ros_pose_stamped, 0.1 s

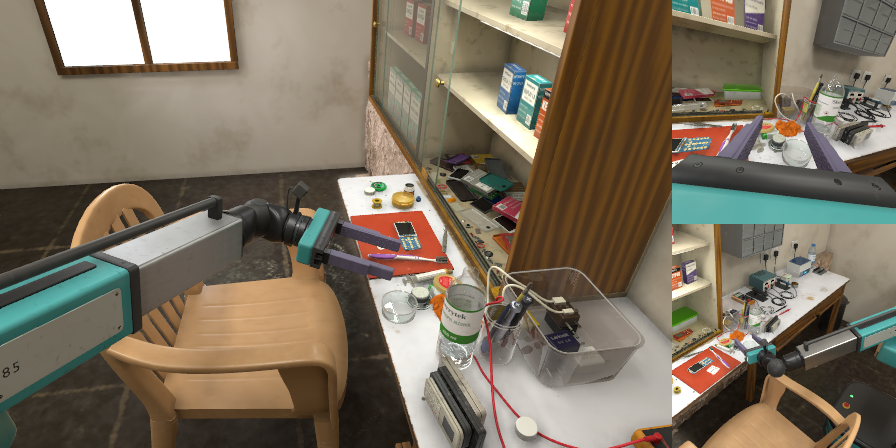R 684 497 817, 91 -38 -17, -39 -92 0, 78. Camera 485 -172 1349, 12 83 -55, 99 -14 0
pose: {position: {x: 0.6841, y: 0.4974, z: 0.8170}, orientation: {x: 0.751, y: -0.151, z: 0.630, w: 0.126}}
gripper: {position: 0.0775}

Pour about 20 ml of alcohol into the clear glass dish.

pose: {position: {x: 0.6903, y: 0.4468, z: 0.8344}, orientation: {x: 0.759, y: -0.182, z: 0.608, w: 0.142}}
gripper: {position: 0.0875}
